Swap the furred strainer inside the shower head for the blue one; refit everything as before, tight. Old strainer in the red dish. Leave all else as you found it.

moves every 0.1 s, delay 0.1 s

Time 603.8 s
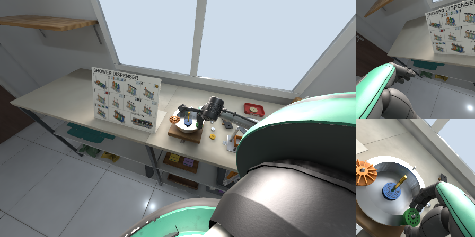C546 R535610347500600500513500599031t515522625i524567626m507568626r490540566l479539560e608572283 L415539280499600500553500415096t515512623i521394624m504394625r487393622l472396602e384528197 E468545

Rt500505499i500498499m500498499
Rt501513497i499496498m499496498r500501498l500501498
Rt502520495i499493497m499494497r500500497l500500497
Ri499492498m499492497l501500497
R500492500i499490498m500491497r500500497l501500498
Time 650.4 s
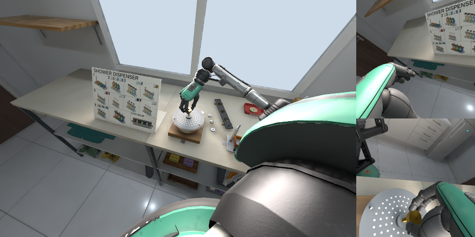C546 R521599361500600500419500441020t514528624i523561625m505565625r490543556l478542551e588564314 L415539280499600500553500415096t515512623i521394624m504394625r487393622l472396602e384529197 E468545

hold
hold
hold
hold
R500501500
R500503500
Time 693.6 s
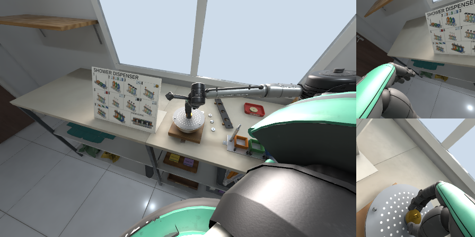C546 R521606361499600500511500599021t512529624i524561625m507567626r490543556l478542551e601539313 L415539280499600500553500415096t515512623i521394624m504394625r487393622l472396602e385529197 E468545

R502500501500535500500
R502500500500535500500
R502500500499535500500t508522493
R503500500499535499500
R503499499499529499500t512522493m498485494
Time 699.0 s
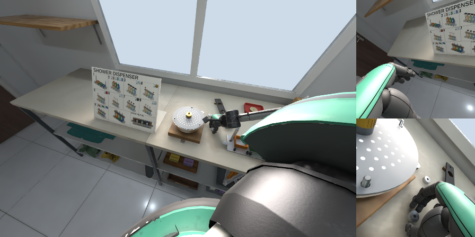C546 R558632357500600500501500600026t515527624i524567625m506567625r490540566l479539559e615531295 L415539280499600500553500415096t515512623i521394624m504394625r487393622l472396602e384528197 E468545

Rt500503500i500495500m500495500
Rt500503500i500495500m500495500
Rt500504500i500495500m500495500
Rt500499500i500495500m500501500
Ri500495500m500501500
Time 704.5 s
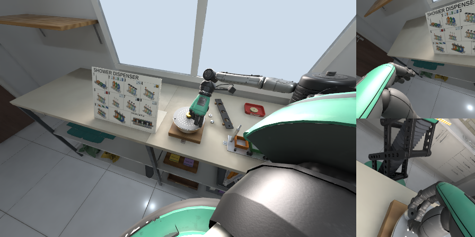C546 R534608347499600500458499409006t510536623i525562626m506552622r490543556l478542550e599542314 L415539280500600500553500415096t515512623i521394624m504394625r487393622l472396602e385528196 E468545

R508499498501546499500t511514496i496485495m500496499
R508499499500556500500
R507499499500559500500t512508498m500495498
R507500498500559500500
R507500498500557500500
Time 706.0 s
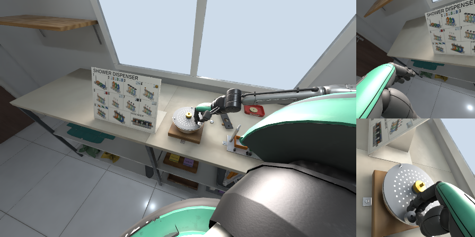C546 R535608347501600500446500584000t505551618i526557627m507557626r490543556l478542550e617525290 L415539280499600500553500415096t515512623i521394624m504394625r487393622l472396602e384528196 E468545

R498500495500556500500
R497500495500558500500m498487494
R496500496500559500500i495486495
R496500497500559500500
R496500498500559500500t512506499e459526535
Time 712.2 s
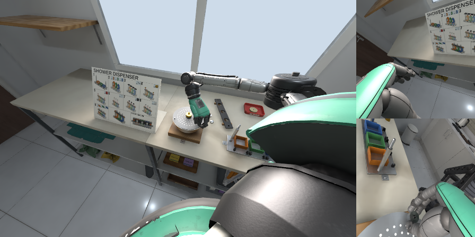C546 R535608347500600500551500414014t515531624i524559626m506562625r490540565l478539559e585546322 L415539280499600500553500415096t515512623i521394624m504394625r487393622l472396602e384528197 E468545

R499499500500502500500t501514496i499492497m499492497r500500497l501501498
R500499500500509500500t501513497i499493498r500500497l500500498
R500499500500520501500r500500497l500500498
R500500499500537501500t501513496r500500497l500500498
R500500499500551500500l500501498
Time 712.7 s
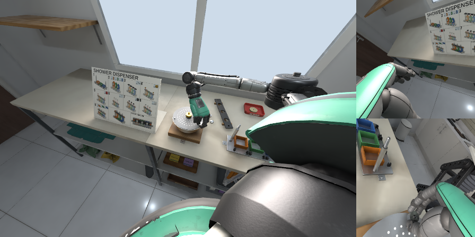C546 R535608347500600500540500408013t515532624i524558625m506562625r490540561l479540555e587546322 L415539280499600500553500415096t515512623i521394624m504394625r487393622l472396602e384528197 E468545

R500500500500558500500r500501497l500501498
R500500500501559501500l500501498
R500500500501559501500t501515495i498491497m500491497l500501498
R500500500501559501500t501517494i498490496m500490496r500501499
R500500501500560501500t502519494i498489496m500489496
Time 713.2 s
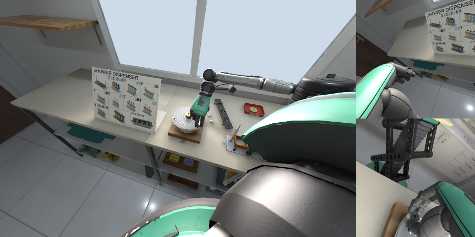C546 R535608347500600500448500414013t515532624i524558625m506562625r490541557l478541552e600542313 L415539280499600500553500415096t515512623i521394624m504394625r487393622l472396602e384528197 E468545

R500500501501560501500r499501499
R501500501501559501500r499501499
R501500501501557500500t501518493e521474468
R501500501501549500500
R501500501501541501500
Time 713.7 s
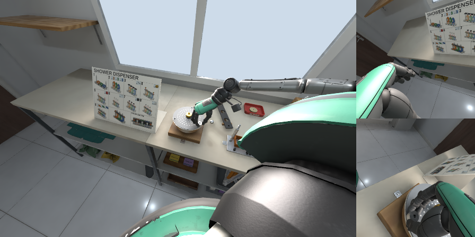C546 R534608347501600499400501500012t516533624i524558625m507562626r490543556l478542551e614528297 L415539280499600500553500415096t515512623i521394624m504394625r487393622l472396602e384528197 E468545

R501499501501535501500
R501499501501532500500
R501500500500531500500e503499493
R500500500500532500500
R501500500500534499500
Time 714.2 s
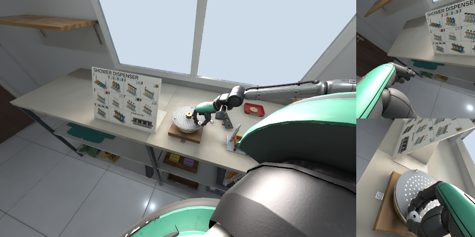C546 R534608346500600499419500559012t516533624i524558625m507562626r490543556l478542551e617522291 L415539280499600500553500415096t515512623i521394624m504394625r487393622l472396602e384528197 E468545

R501500499500541499500e499515505
R500500500500549499500
R500500501501556500500m499488495
R501500501501558499500
R501500501500560499500
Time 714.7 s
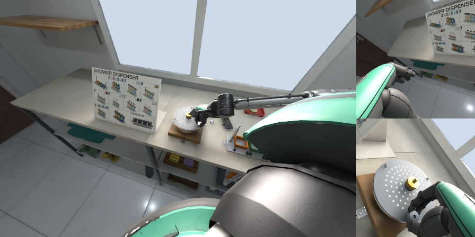C546 R534608347500600500482500598012t515533624i524558625m507562626r490543556l478542551e615530296 L415539280499600500553500415096t515512623i521394624m504394625r487393622l472396602e384529197 E468545

R501500501499560499500
R501500500500560499500
R501500500500559499500
R501500499500545499500e470514522
R501499499500523499500
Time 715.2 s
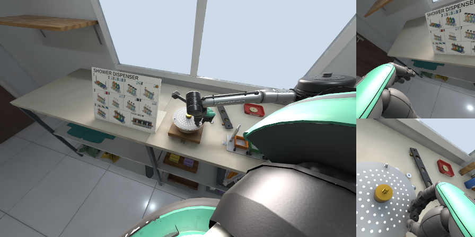C546 R534608347500600500575500566012t515532624i524557625m507561625r490543556l478542551e597543315 L415539280499600500553500415096t515512623i521394624m504394625r487393622l472396602e384528197 E468545

hold
hold
Rt503519494
Rt502513496i498493498m499492497
R500500499499498501500t500504499i499498499m500498499
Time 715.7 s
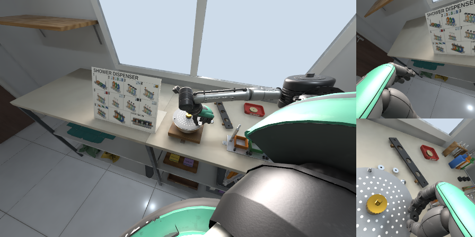C546 R534608347501600501587499549012t515532624i524557625m507561625r490543556l478542551e593545318 L415539280499600500553500415096t515512623i521394624m504394625r487393622l472396602e384528197 E468545

R500500499499495501500t499500500i500501500m500501500
R500500499500488500500t499499500m500501500
R501500499500478500500t499498500i500501500m500502500
R501500499500463500500t499498500i500502500m500502500
R501500499500449500500t500494500i500508500m500506500r500499502l500499501
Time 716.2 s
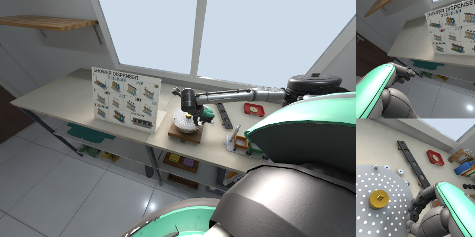C546 R534608347500600500578500562017t515530624i524560626m507564626r490543556l478542551e596543316 L415539280499600500553500415096t515512623i521394624m504394625r487393622l472396602e384528197 E468545

R501499499500442500500t500491500i500511499m500506500r500499504l500498504
R500498498500441501500t500494500i500508500l501497504
R500499498500441501500t500498500r500499506l501499505
R501499499500442501500t500501500
R501499500501447501500r500499505l500500503
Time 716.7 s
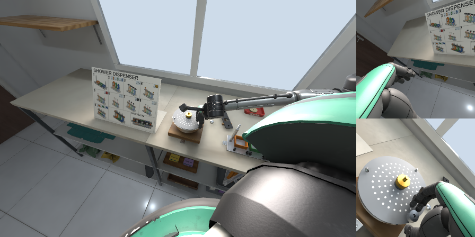C546 R534608347501600499496501600034t515522624i524571626m507570626r490541561l478539555e613532299 L415539280499600500553500415096t515512623i521394624m504394625r487393622l472396602e384528197 E468545

R501498500501453501500r500500502
R501499500501459501500r500500502l500500502
R501498502500464501500
R501499502500467501500l501500501e500498500
R501499502500468501500
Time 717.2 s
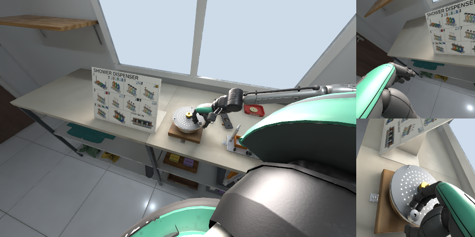C546 R535608346501600500426501567033t515523624i524571626m507570626r490540566l478539559e617523290 L415539280499600500553500415096t515512623i521394624m504394625r487393622l472396602e384528197 E468545

R501500501501468501500
R501500501500465500500
R500500500500460500500
R499499500500454500500
R500500500500448500500
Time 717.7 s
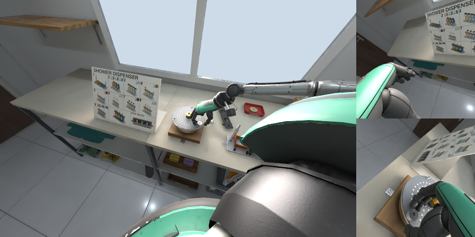C546 R535608347501600500401501513033t515523624i524571626m507570626r490540566l479539560e616527294 L415539280499600500553500415096t515512623i521394624m504394625r487393622l472396602e384528197 E468545

R500500501500443500500
R500500501499441500500
R499500500500441499500
R500500500500441499500e464519533
R500500500500441499500
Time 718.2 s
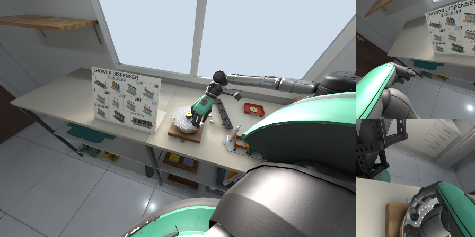C546 R535608347499600500432499426033t515523624i524571626m507570626r490540566l479539560e604539309 L415539280499600500553500415096t515512623i521394624m504394625r487393622l472396602e384528197 E468545

R500499501500441498500
R500500500501441498500
R500500501501441499500
R500500501500449499500
R500500501500470498500
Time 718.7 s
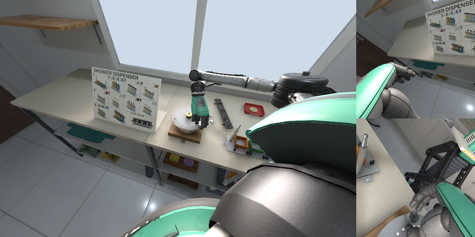C546 R535608347499600500527500404033t515523624i524571626m507570626r490540566l479539560e589545321 L415539280499600500553500415096t515512623i521394624m504394625r487393622l472396602e384528197 E468545

hold
R501500500501499499500
hold
Rt500501501i499497500m499497500
Rt500504501i499494500m499494500
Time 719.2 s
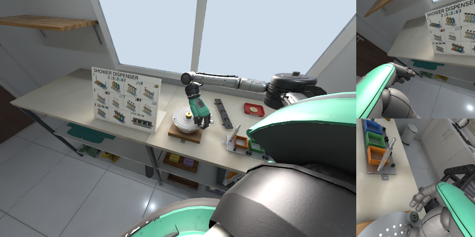C546 R535608347500600499551500414033t515523624i524571626m507570626r490540566l479539560e585546322 L415539280499600500553500415096t515512623i521394624m504394625r487393622l472396602e384528197 E468545

Rt500505500i500494500
Rt500507500i500494500m500494500
Rt500506500i500494500m500494500
Rt500505500i500493500m500494500
Ri500493499m500499499
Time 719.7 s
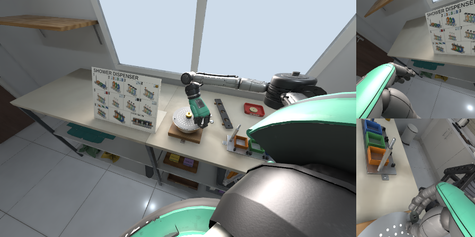C546 R535608347500600500551500414018t515530625i524562626m506563626r490540566l479539560e586546322 L415539280499600500553500415096t515512623i521394624m504394625r487393622l472396602e384528197 E468545

Rt500501499i500493499
Rt500506498i500497499m500496498
Rt501514496i499495498m500491497r500500498l500500498
Rt501518495i498493497m500490497r500500497
R500500500500506500500r500500497l501500497
R500500500500516500500i498492497m499490496r500500497e504496499
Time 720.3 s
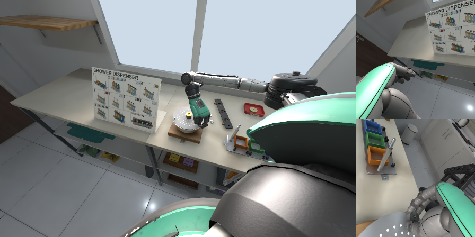C546 R535608347500600500551500414013t516532625i524557626m506561626r490540564l479539558e586546322 L415539280499600500553500415096t515512623i521394624m504394625r487393622l472396602e384528197 E468545

R500500500500532500500t501517494r500500497l501501497
R500500500501547501500t502518494r500500497
R500500500501557501500t502519493i498491497m500488495r500500497l500500498
R500500500500559501500t502520493i498490496r500501497l500500498
R500500500500560501500t502522492i498489496m500487494l500500498
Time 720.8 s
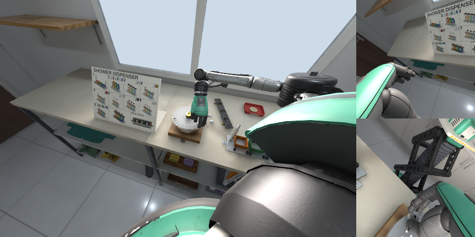C546 R535608347500600500483500401012t516533624i524558626m506562626r490540560l479540554e593544319 L415538280499600500553500415096t515512623i521394624m504394625r487393622l472396602e384528197 E468545

R500500500501560501500r500501498l500501498
R500500501501560501500r500501498
R501500501501559501500
R501500501501559501500
R501500502501559500500m499486494r499501499l500501499
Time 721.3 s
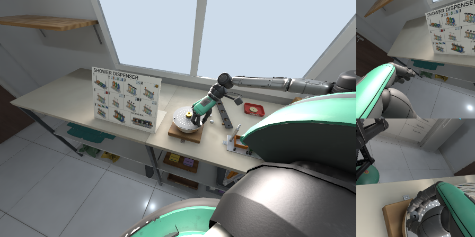C546 R535608347500600500407500464012t516533624i525558626m507562626r490542557l478541552e609534304 L415538280499600500553500415096t515512623i521394624m504394625r487393622l472396602e384528197 E468545

R501500502501553500500e517479472
R501500502501544501500
R501499501501537501500
R501500501501533500500
R501500500501531500500
